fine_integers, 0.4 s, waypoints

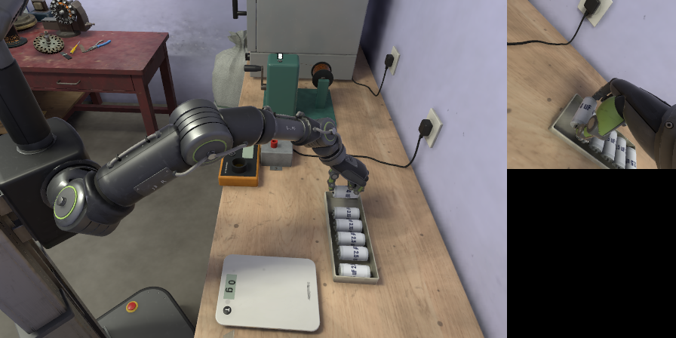R 634 -350 81, -2 1 -100, 71 -71 -2, 43, tips 16 10 113, 17 88 112, 7 50 63, -12 47 57, -26 45 52. Camera 35 -656 718, 48 56 -67, 75 -66 0
63434,-34992,8143,-28853,-11965,193,4320,1619,963,11331,1694,8794,11216,671,5011,6273,-1196,4697,5674,-2597,4537,5196

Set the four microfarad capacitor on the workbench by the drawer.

58816,-26094,7998,-30754,-5559,39,2829,1625,1780,11310,1660,8231,11286,673,5019,6269,-1199,4658,5692,-2586,4540,5186
